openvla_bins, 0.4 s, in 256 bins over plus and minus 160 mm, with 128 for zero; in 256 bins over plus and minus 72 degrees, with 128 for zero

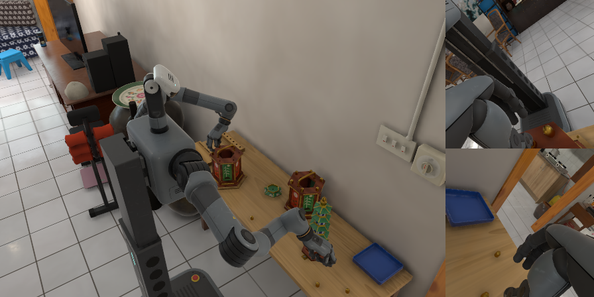R 377 426 1384, 9 81 58, 88 20 -42, 38, tips 17 20 123, 26 74 125, 6 74 124, -13 40 67. L -42 -8 1892, 2 82 57, 68 -43 60, 22, tips 16 -28 123, 25 -67 125, 6 -67 124, -13 -42 59. Base. Camera 1345, -4 -80 -59

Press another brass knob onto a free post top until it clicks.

128 128 128 128 128 128 102 128 128 128 128 128 128 128 128 128 128 128 128 170 153 64 127 123 124 70 128 128 128 128 128 128 128 128 128 128 129 132 128 128 128
